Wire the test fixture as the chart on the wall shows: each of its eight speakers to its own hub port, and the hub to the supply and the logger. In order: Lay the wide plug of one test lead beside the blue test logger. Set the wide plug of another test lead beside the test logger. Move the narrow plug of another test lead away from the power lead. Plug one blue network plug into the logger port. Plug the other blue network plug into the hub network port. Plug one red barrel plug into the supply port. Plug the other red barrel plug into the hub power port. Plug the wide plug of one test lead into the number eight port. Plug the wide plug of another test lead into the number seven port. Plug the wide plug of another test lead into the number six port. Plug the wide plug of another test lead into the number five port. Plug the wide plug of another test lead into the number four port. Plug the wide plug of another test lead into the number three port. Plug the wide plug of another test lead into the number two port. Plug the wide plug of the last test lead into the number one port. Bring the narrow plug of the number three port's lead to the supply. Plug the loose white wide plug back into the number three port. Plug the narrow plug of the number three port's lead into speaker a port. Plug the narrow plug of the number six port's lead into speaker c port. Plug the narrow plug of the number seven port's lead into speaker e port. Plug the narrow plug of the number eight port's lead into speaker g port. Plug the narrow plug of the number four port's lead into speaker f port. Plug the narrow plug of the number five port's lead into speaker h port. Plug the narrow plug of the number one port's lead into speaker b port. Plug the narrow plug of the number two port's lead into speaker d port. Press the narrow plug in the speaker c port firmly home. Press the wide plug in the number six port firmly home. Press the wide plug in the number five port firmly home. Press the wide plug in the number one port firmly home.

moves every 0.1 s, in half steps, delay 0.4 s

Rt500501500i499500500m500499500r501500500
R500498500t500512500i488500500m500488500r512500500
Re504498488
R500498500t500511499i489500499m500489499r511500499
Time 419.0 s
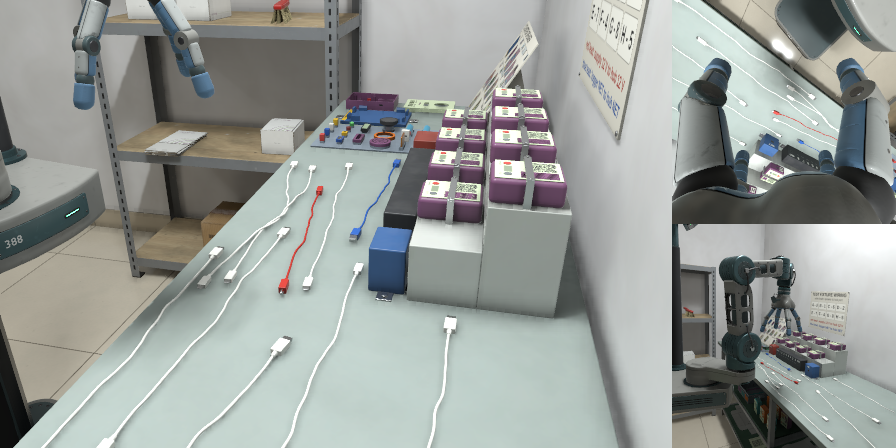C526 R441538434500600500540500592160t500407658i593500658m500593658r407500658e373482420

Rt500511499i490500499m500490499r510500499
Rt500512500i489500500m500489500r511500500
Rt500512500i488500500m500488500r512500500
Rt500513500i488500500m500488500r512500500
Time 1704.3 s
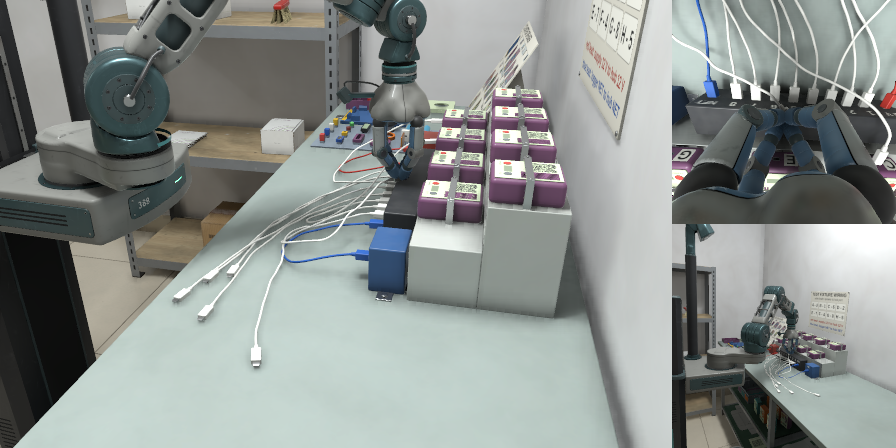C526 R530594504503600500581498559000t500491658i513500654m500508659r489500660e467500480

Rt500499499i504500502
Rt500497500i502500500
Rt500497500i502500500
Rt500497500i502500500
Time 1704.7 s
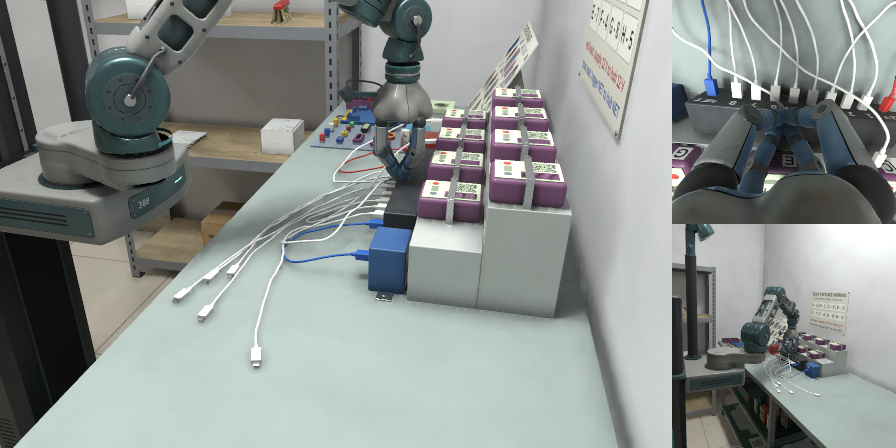C526 R530594504501600500579499561000t500491657i513500654m500508658r489500660e468500480

Rt500497499i503500500
Rt500497499
Rt500497499i503500500
Rt500497499i504500501
Rt500497499i504500501
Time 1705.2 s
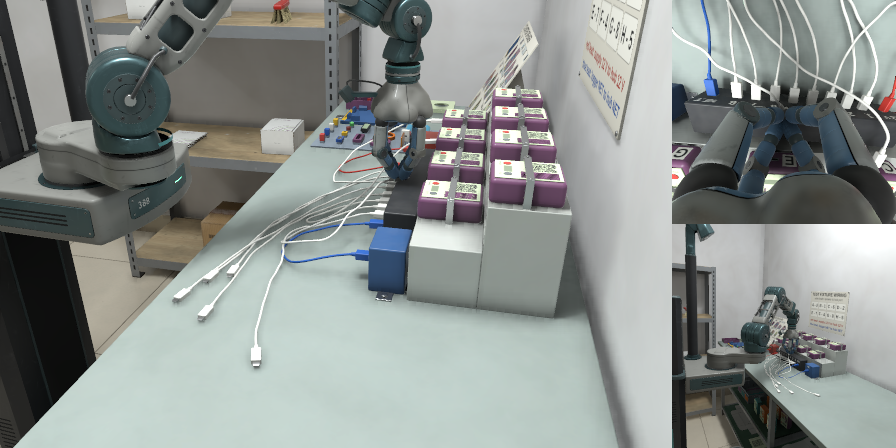C526 R530594504501600500579499561003t500486657i517500655m500508658r490500660e468500480

Rt500496499i504500501
Rt500495500i504500501
Rt500494501i504500501
Rt500493502i504500501
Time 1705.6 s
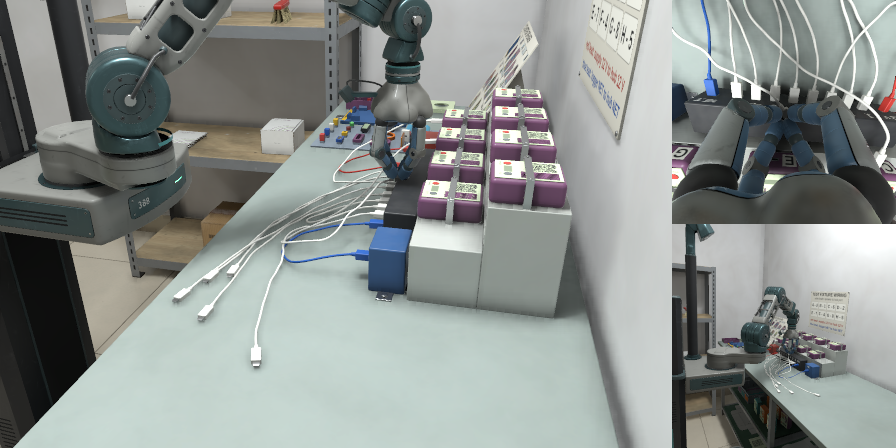C526 R530594504501600500579499561007t500482656i521500656m500508658r490500660e468500480

Rt500494502i504500501
hold
hold
hold
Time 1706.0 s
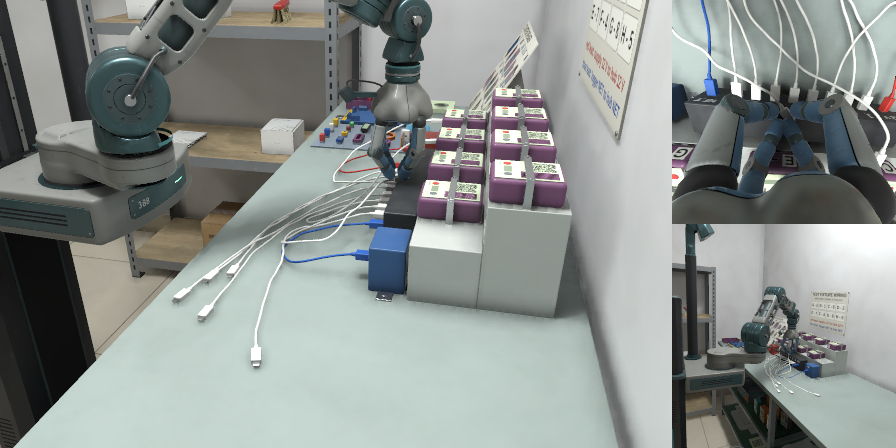C526 R530594504501600500579499561013t500476656i525500657m500508658r490500660e468500480

Ri501500500
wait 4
R497504501500496500500
R499504502499492497500
R499504502499486493500e488502496
R499504502500480491500
R498504504501474489500
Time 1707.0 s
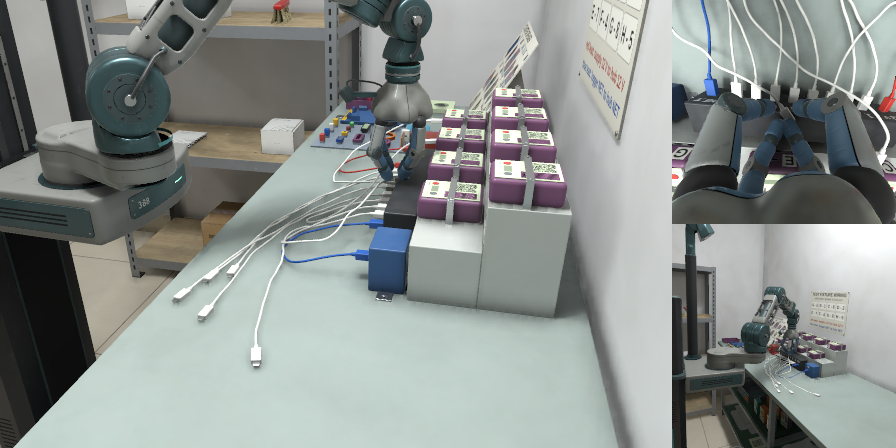C526 R530594504501600500579499561017t500472658i528500657m500508658r490500660e468500480

R500504504499472488500
R500504504499472488500
R500504504501472489500
R501504503502472492500
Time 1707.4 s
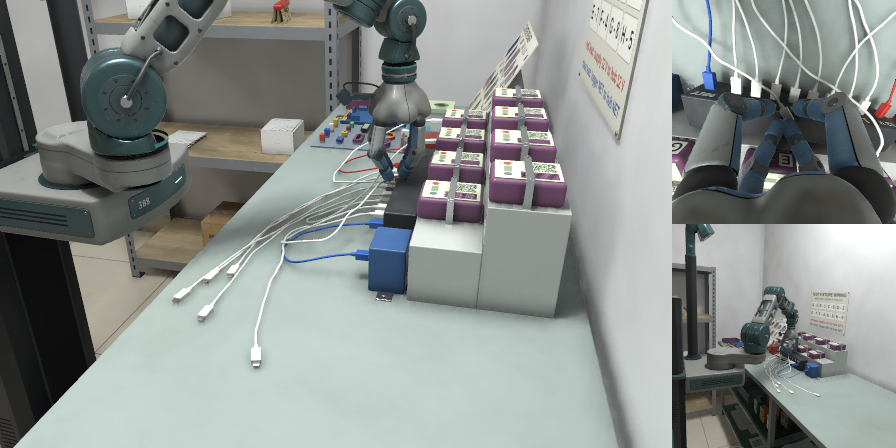C526 R530594504506600501571495570017t500472658i528500657m500508658r490500660e465500479

R501504503501472494500
R503506504499472497500
R503506504500474500500
R503506504500480500500
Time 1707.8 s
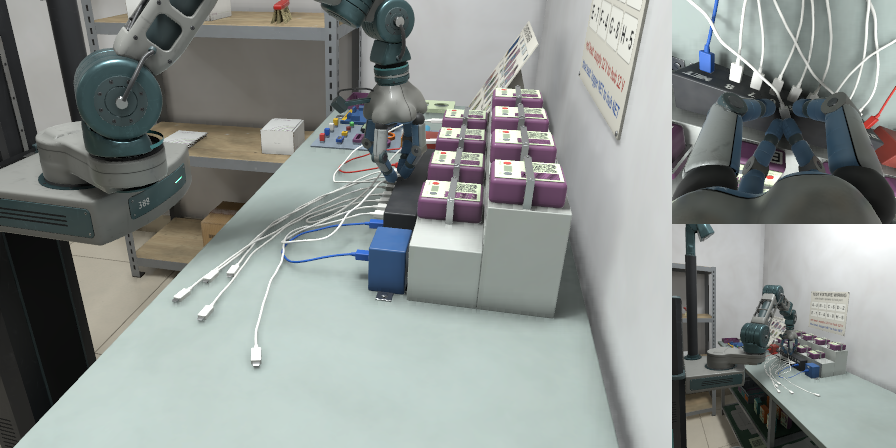C526 R530595505513599503555490583017t500472658i528500657m500508658r490500660e462498477

R501506503500488500500
R501504503500494500500
hold
hold
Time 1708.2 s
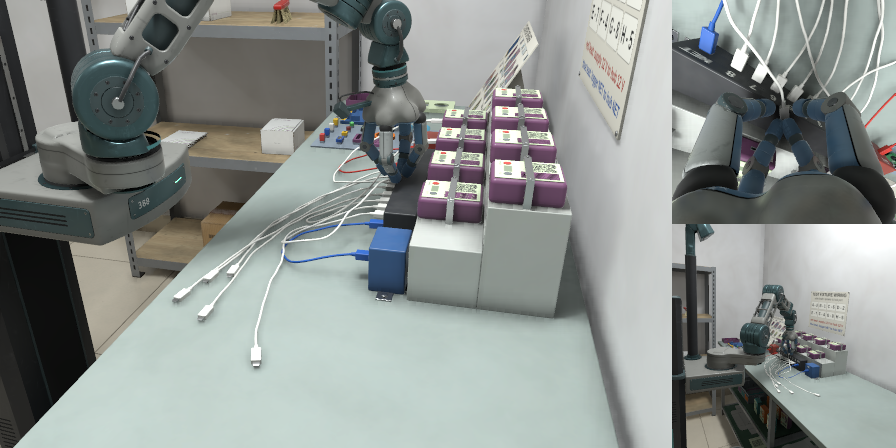C526 R531595506514599506537489592017t500472658i528500657m500508658r490500660e462499476

hold
hold
Rt500506500i495500500m500497499r505500498
Rm500498499r504500498
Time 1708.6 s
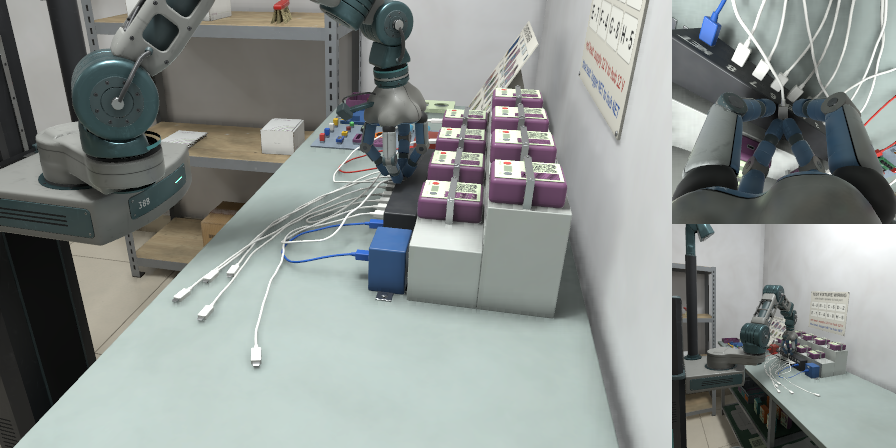C526 R531595506514599507534489593017t500472658i528500657m500508658r490500659e462499476

Rt500506500i495500500m500498499r504500498
Rt500506500i495500500r504500498
Rt500506500i495500500
Rt500506500i495500500
Rt500506500i495500500
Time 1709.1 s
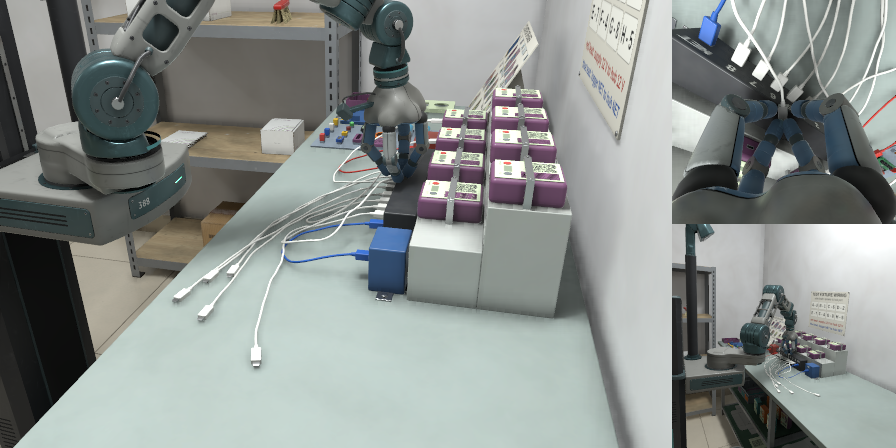C526 R531595506514599507534489593014t500477658i524500657m500510659r489500660e462499476

R500504500t500506500i495500500r505500498
Rt500506499i495500500
Rt500507499i495500500m500496498
Rt500503498i498500498m500494497r507500496
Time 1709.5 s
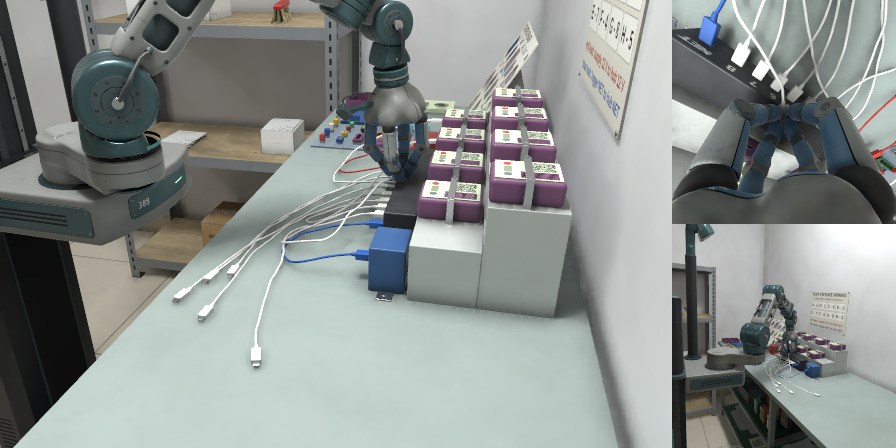C526 R531595506514599507534489593007t500484658i519500657m500510659r489500660e462499476

Rt500506496i493500496m500490495r512500494
Rt500509495i489500494m500485492r517500491
Rt500510495i487500493m500484491r518500490
hold
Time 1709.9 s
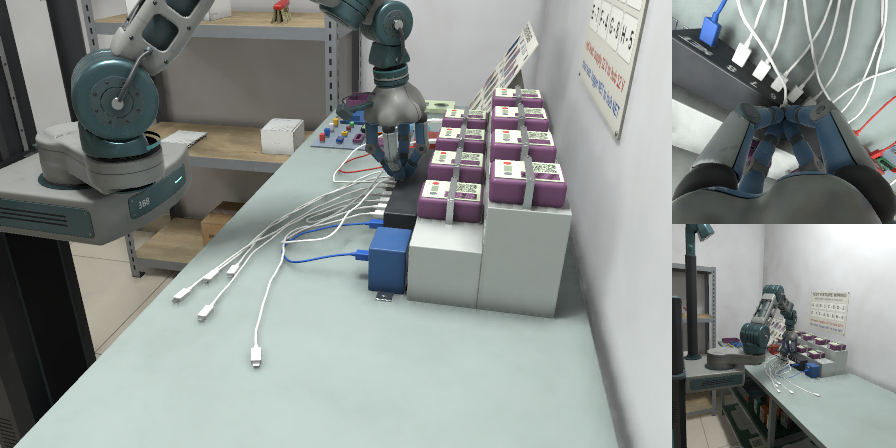C526 R531595506514599507534489593003t500487659i516500659m500510659r488500660e462499476

hold
Rt500497500i502500500
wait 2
Rt500497500i502500500
Rt500497500i502500500
Rt500497500i502500500
Rt500497499i503500500
Rt500497500
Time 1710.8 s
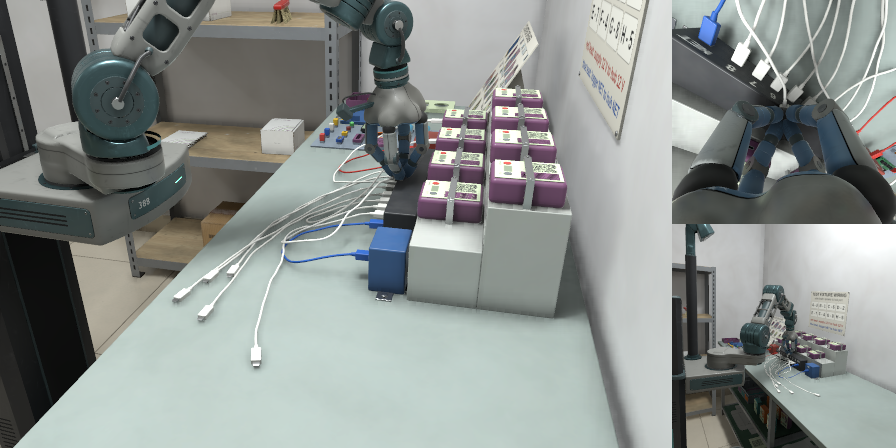C526 R531595506514599507534489593005t500485658i517500657m500509659r490500659e462499476

Rt500496500i502500500
Ri503500500
hold
Ri502500500
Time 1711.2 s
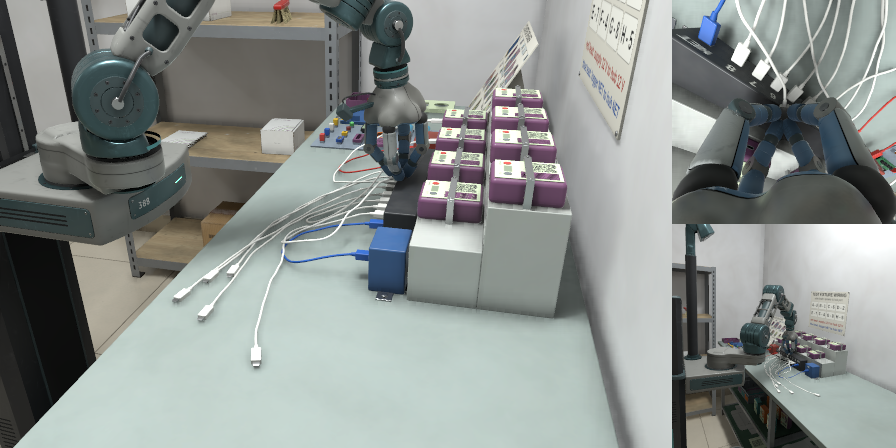C526 R531595506514599507534489593008t500481657i520500657m500509659r490500659e462499476

hold
R498502499498500499500i501500500
R497502501496500498500
R499502502493500496500
R498502504492500494500
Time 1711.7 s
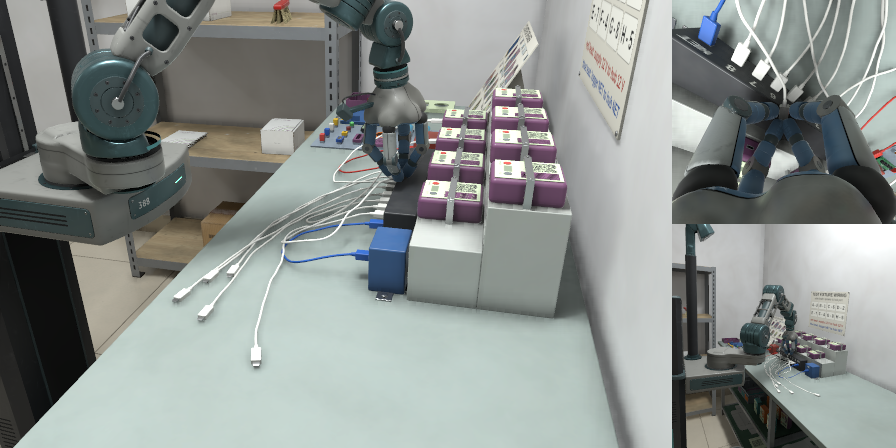C526 R531595506514599507534489593012t500478657i523500657m500509659r490500659e462499476

R498502504494500495500
R499502502496500495500
R499502502496500498500
hold
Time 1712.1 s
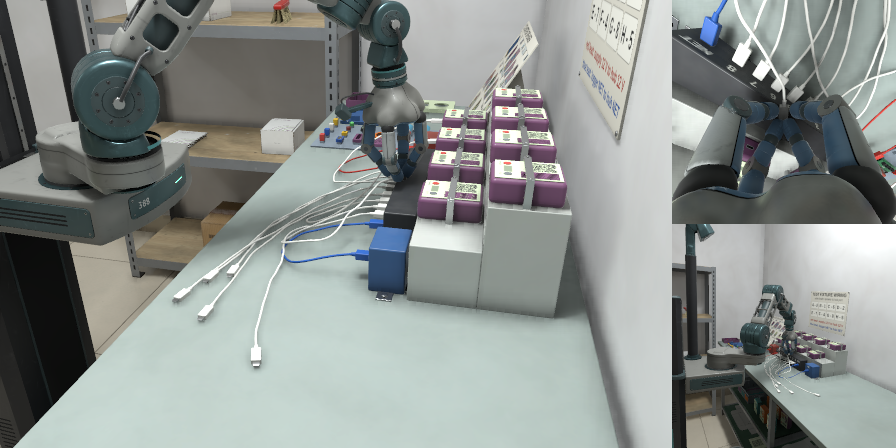C526 R531595506516599504533491594012t500478657i524500657m500508659r490500659e461498477

hold
hold
Rt500505500i495500500m500497499r505500498
Rm500498499r504500498
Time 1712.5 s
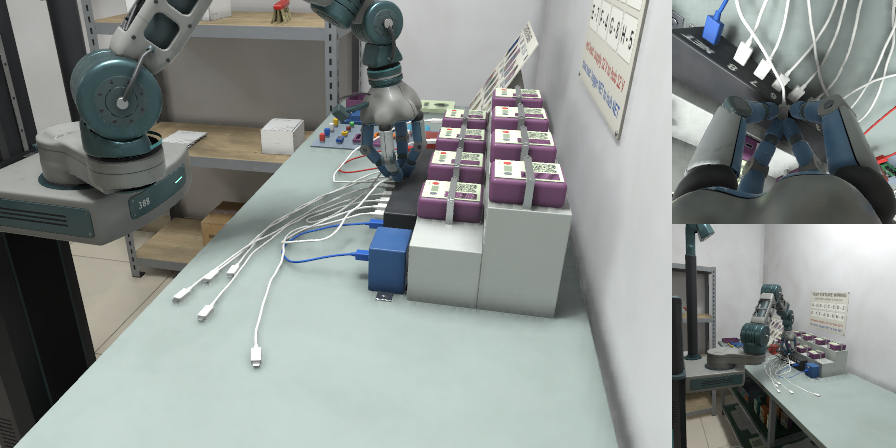C526 R530595507519598501533493594012t500478657i524500657m500508658r490500659e460498479

Rt500505500i495500500r504500498
Rt500505500i495500500
Rt500505500i495500500
Rt500506500i495500500
Rt500506500i495500500r506500498
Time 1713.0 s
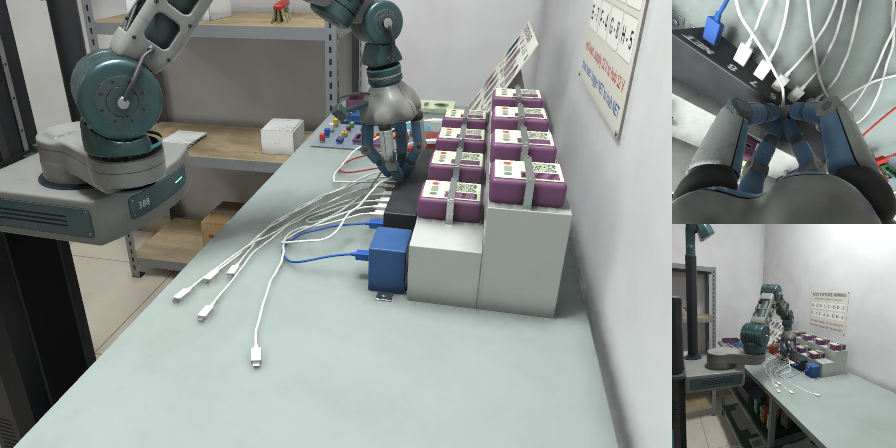C526 R530595507519598500533493594009t500482658i520500658m500510659r489500660e460498479

R502502501t500502499i494500499m500496498
Rt500503498i497500499m500495498r507500497
Rt500506497i493500496m500490495r511500494
Rt500510495i489500493m500486492r516500491
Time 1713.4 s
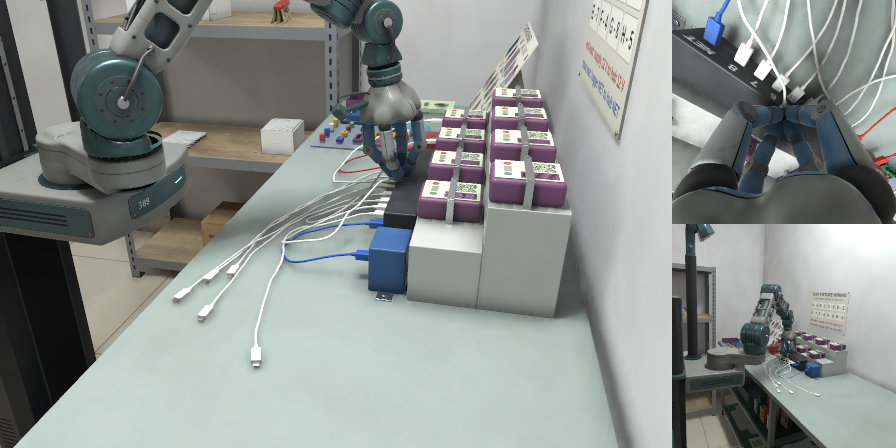C526 R530595506519598500533493594005t500486658i516500658m500510659r489500660e460498479

Rt500511495i486500493m500484491r518500490
Rr517500490
hold
hold
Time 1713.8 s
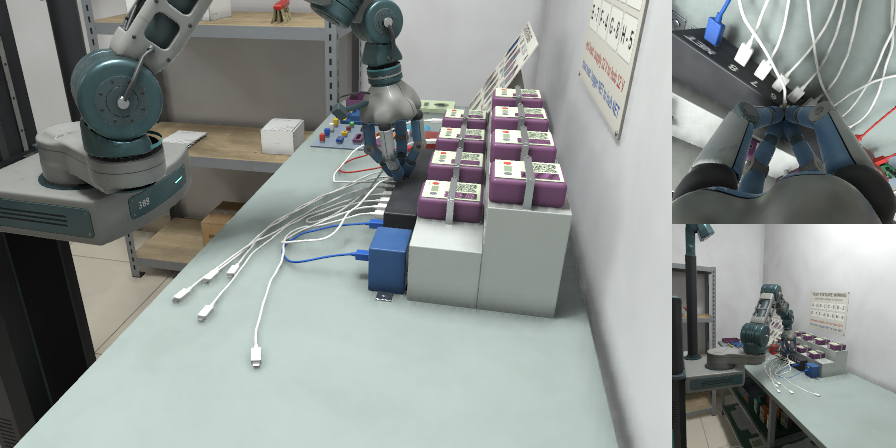C526 R530595506519598500533493594004t500486658i515500658m500510659r489500660e460498479

R502502501
R500500500
R500496496500506500500
R497494489501512498500
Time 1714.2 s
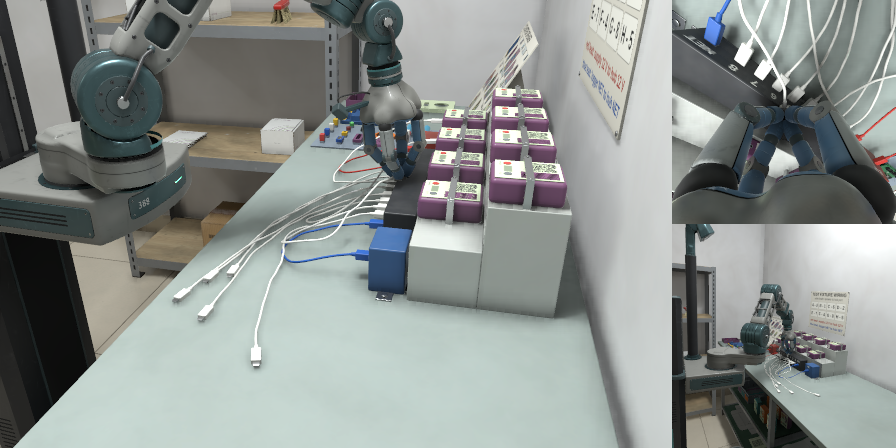C526 R530595506519598500533494594004t500486658i515500658m500509659r490500659e460498479

R495492484501518498500
R491494478500522500500
R491496473501526503500
R492496471503528504500
R491498469504528502500
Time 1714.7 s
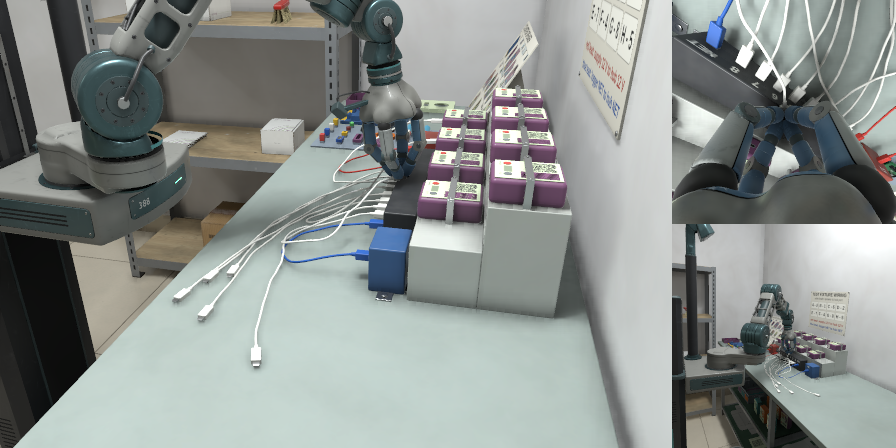C526 R530594505519598499538493592004t500486659i515500658m500509659r490500659e459497478

R490500468505526503500
R488498467507526504500
R490498468507526504500
R489502469505528503500
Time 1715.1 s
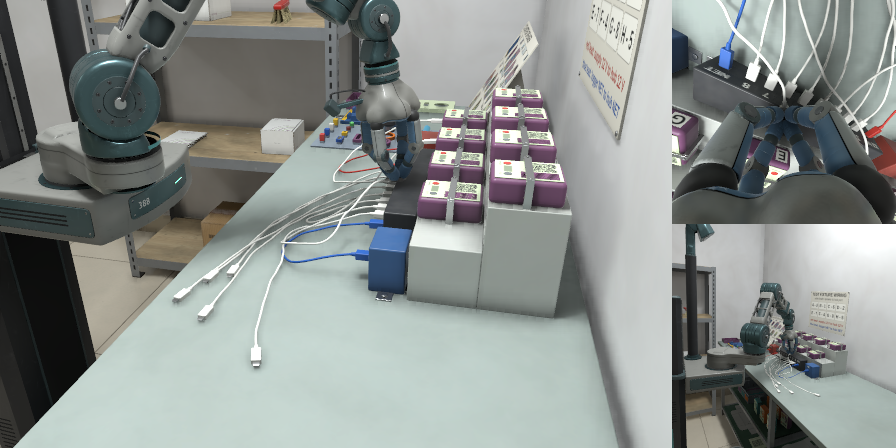C526 R528593499517598497556493583004t500486659i515500658m500509659r490500659e457496476

R490504472504528502500
R493504474504526502500
R493506478502524501500
R496508487499518502500
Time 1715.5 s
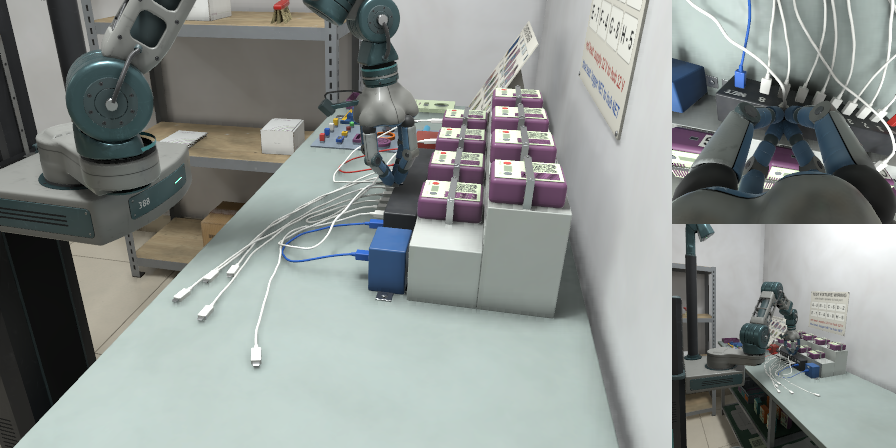C526 R526593493515599498569490572004t500486659i515500658m500509659r490500659e456495472

R496508494500512500500
R499506497
R499506497
hold
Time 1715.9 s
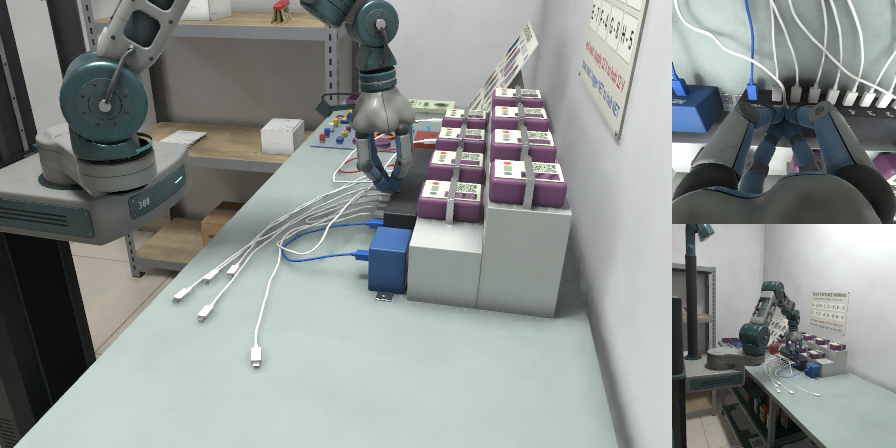C526 R524594487514599498583490555004t500486659i515500658m500509659r490500659e455494470

hold
Rt500497500i502500500
hold
hold
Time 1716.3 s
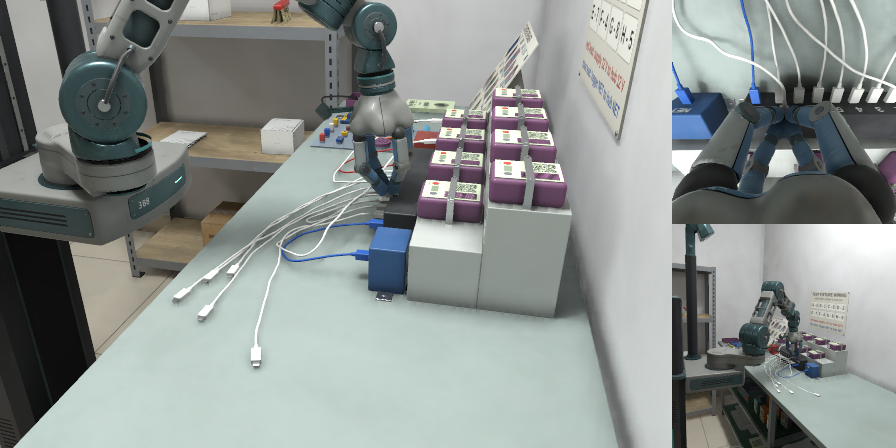C526 R524595487514599497585489552004t500486659i515500658m500509659r490500659e455494470

Rt500497500i502500500
Rt500497499i502500500
Rt500497499i502500500
Rt500497499i502500500
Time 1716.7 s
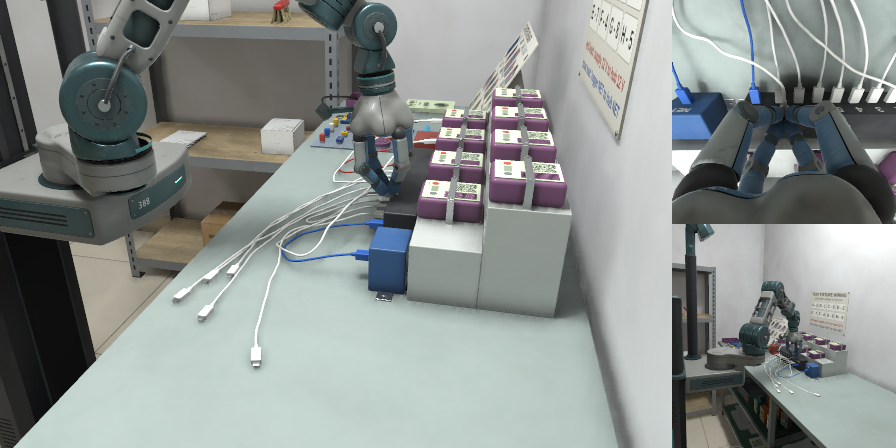C526 R524595487514599497585489552005t500485658i516500658m500509659r490500659e455494470

Rt500497499i502500500
Rt500496500i502500500
Rt500495500i502500500
Rt500495501i502500500
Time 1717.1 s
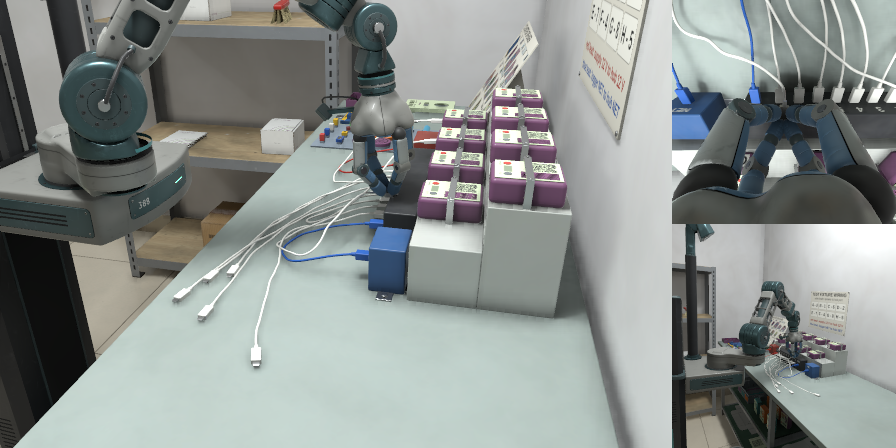C526 R524595487514599497585489552009t500481657i517500658m500509659r490500659e455494470

Rt500495501i502500500
Ri502500500
Rt500498500i502500500
Ri502500500
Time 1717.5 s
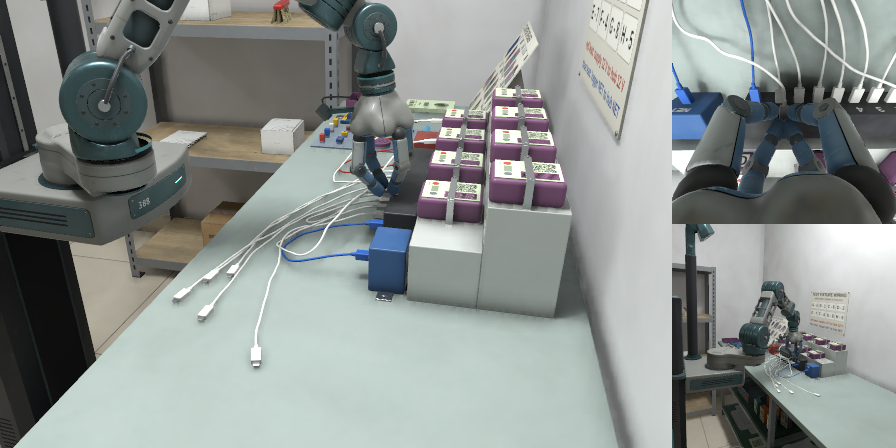C526 R524595487514599497585489552014t500476657i520500658m500509659r490500659e455494470

Ri502500500
Ri502500500
Ri502500500
Ri502500500
Ri502500500
Ri502500500
Ri502500500
Ri502500500
Ri502500500
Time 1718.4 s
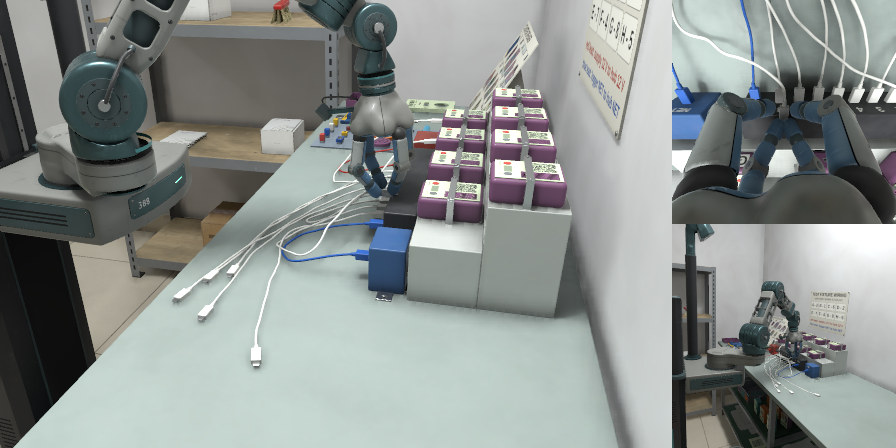C526 R524595487514599497585489552018t500472658i526500658m500509659r490500659e455494470

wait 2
R498504499497500496500
R497506501497500489500
R496506500494500481500
R495508502493500474500e463496501
R495508502491500469500
R495508502491498464500
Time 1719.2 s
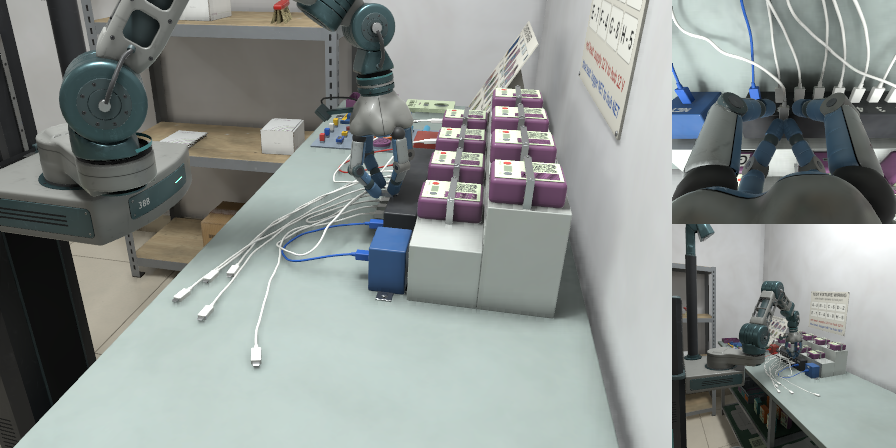C526 R524595487518598496584487552018t500472658i528500658m500509659r490500659e454494470

R496510500490498466500
R496508500491500469500
R497506501494500477500
R500506500497500485500
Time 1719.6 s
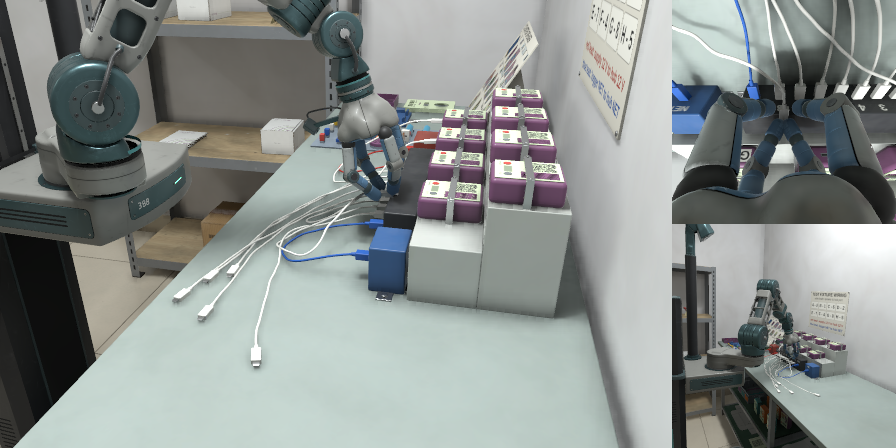C526 R523596487539592491580471553018t500472658i528500658m500509658r490500659e446492471

R500504500497500492500
hold
hold
hold
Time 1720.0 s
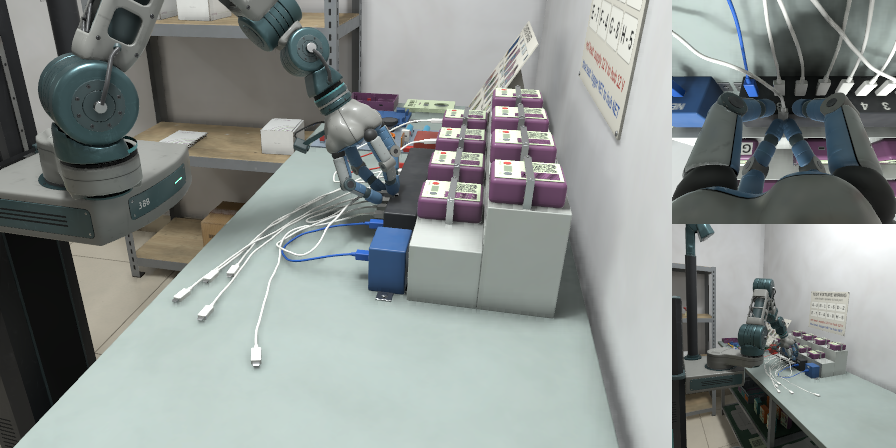C526 R523596487555583487574460554018t500472658i528500658m500509658r490500659e443492474

Rt500505500i494500500m500497499r504500499
Rm500498499
Rt500505500i494500500r504500499
Rt500505500i494500500m500498499r504500498
Rt500506500i494500500
Rt500500499i494500499m500497498
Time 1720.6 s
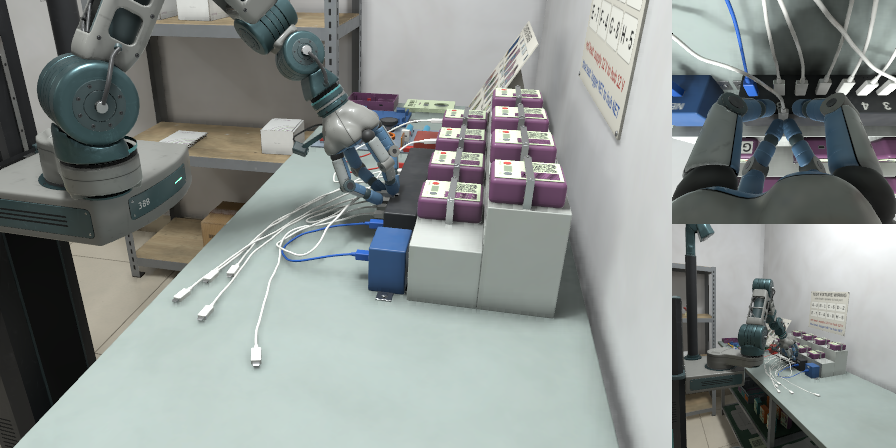C526 R523596487556582486573459555016t500474658i525500658m500509659r489500660e442492474

Rt500506497i491500496m500488494r513500493
Rt500516491i477500486m500474483r528500482
Rt500524486i466500476m500462471r540500470
Rt500525485i464500473m500460467r542500466
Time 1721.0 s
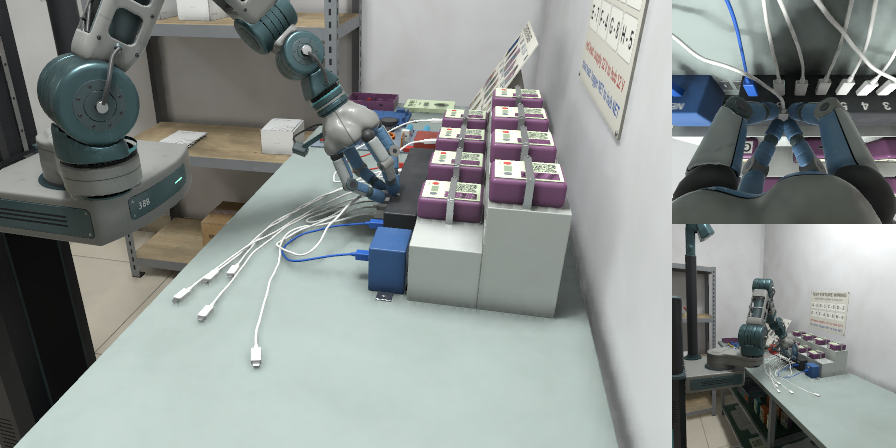C526 R523596487556582486573459555012t500479658i520500659m500510659r489500660e442492474

Ri465500474m500461468
Rt500523486
hold
hold
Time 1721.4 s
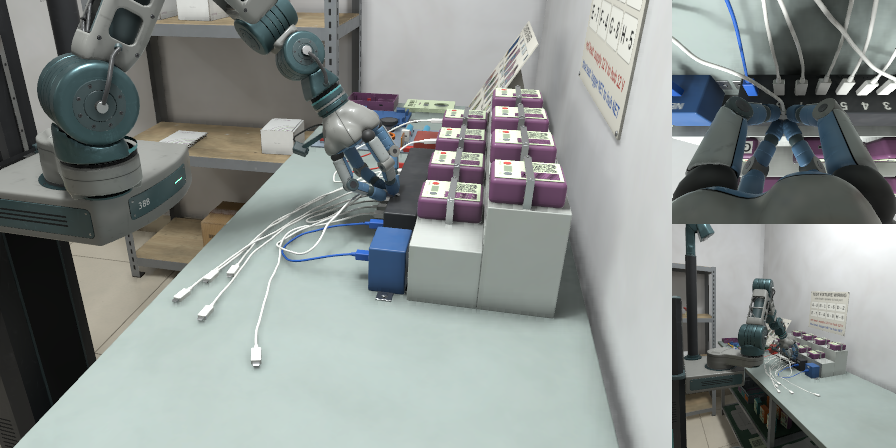C526 R523596487556582486573459555007t500481656i517500657m500508658r491500659e443492474

R496502500
R493500501
R486496502
R480494503t500521489i468500478m500465472r539500470
R479492505t500516492i475500484m500471480r532500478
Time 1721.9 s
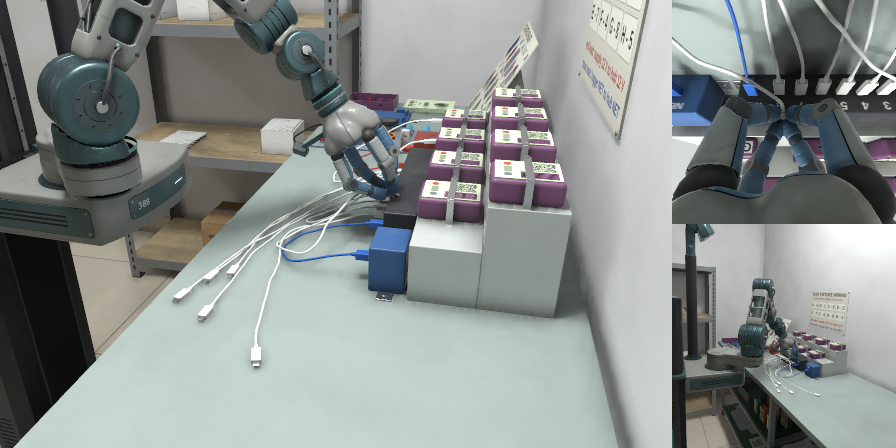C526 R523596487556582486573459555007t500482656i517500657m500507658r491500659e442492474

R481494506
R484498505
R489498503
hold
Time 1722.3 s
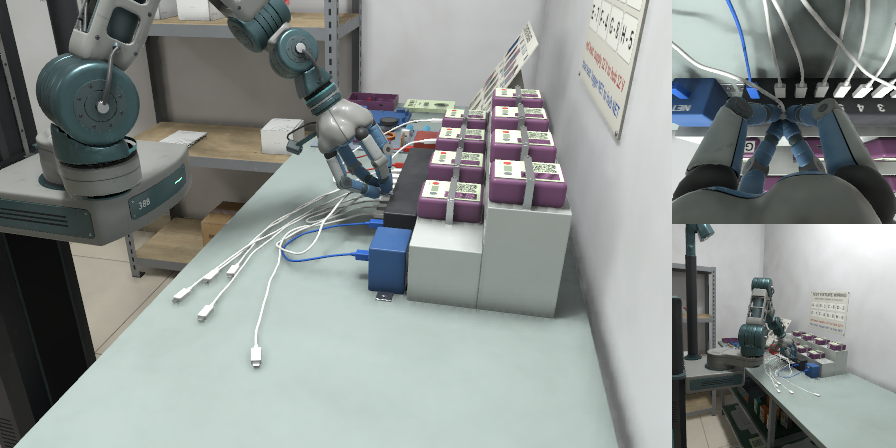C526 R519595488556582486573459555007t500481656i517500657m500507658r491500659e440491474

R497500501
hold
R500500500
Rt500515493m500492494r512500493
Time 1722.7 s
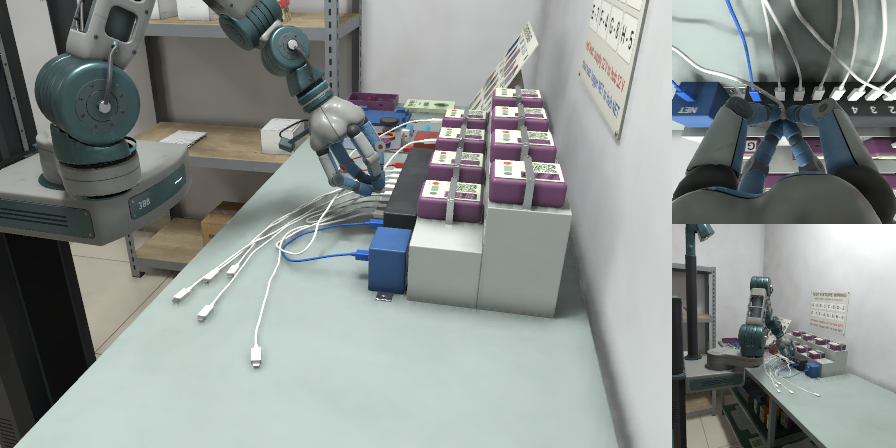C526 R517595489556582486573459555007t500481656i517500657m500508658r491500659e438490473

Rm500507500r493500500
hold
Rm500516506r484500506
Rt500516492i476500485m500516505r484500505
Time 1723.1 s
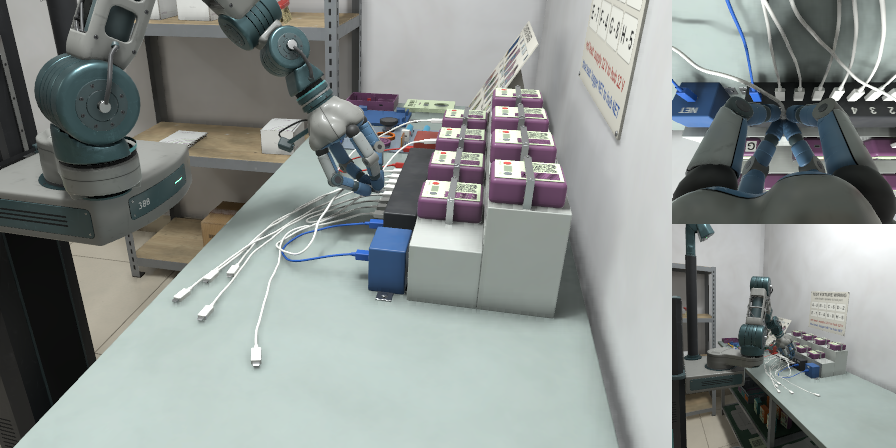C526 R517595489556582486573459555008t500481656i517500657m500508658r491500659e438490473

Rm500516505r484500504
Rm500516504r483500503
Rm500517503r483500503
Rt500517492m500517502r483500502
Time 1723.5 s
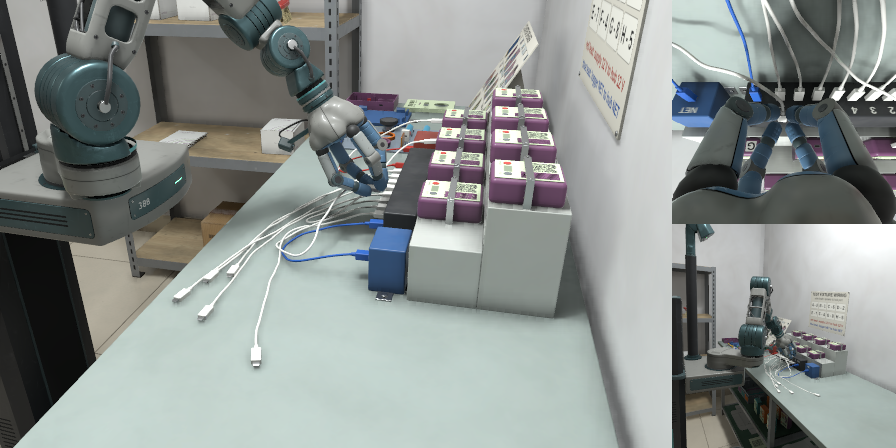C526 R517595489556582486573459555023t500480657i516500656m500522662r476500663e438490473

Ri477500486m500517501r483500501
Rm500517501r483500500
hold
hold
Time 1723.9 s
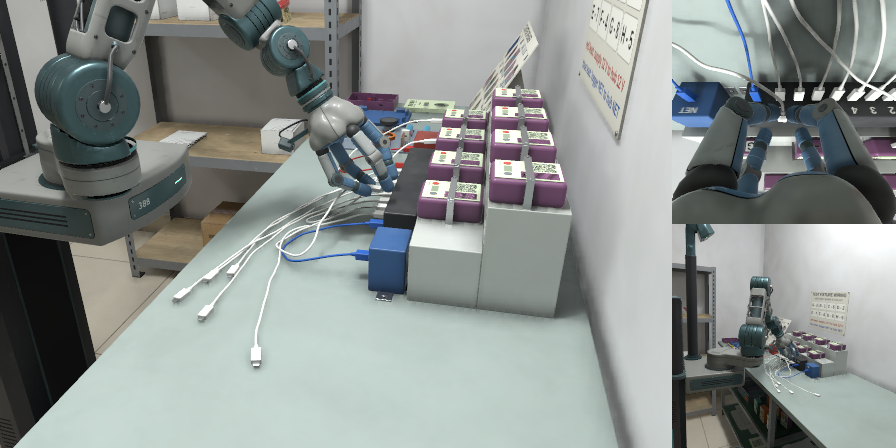C526 R517595489556582486573459555040t500480657i516500656m500539666r459500666e438490473

R497492505
R497482514499500497500
R502476535498502490500
R513476554496506487500
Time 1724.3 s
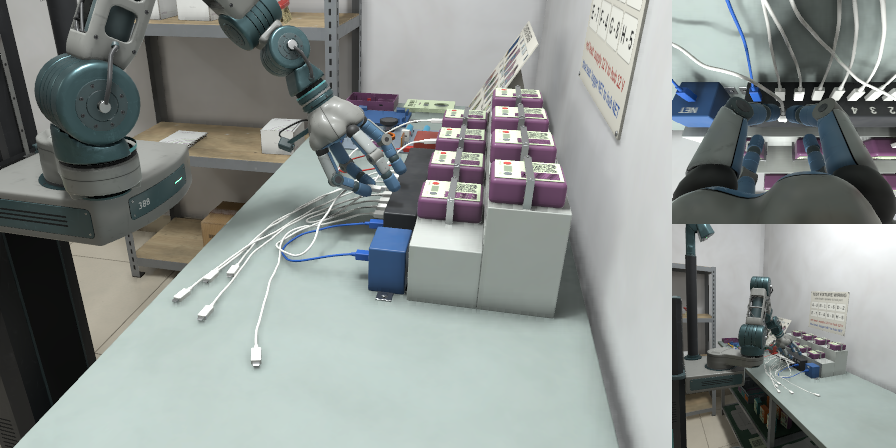C526 R517595489556582486573459555058t500481657i516500656m500558667r440500667e438490473

R526482563497506485500
R536490557497506485500
R532498534497504489500
R523502516
